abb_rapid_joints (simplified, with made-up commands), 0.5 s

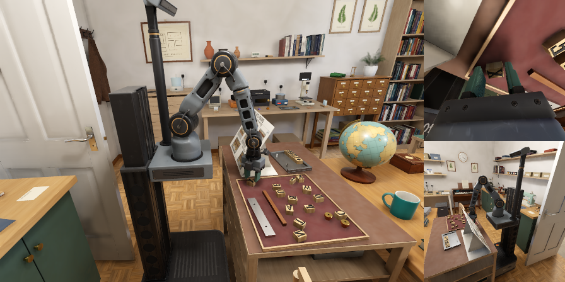R joints 16 31 133 0 15 -65, 367 -90 48, 0 0 -100, 75 -67 0, 40. Torso joints 578. Base. Camera 153 -907 574, 3 93 -38, 100 -5 -3
MoveAbsJ [16.4,31.2,133.1,0.4,15.5,-64.9], v10, fine, tool0;
g_MoveTo 40.1;
Set_torso [577.5];
Set_base [0.0,0.0,0.0];

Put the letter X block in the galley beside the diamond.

MoveAbsJ [16.4,33.9,132.6,0.4,13.3,-65.0], v30, fine, tool0;
g_MoveTo 27.1;
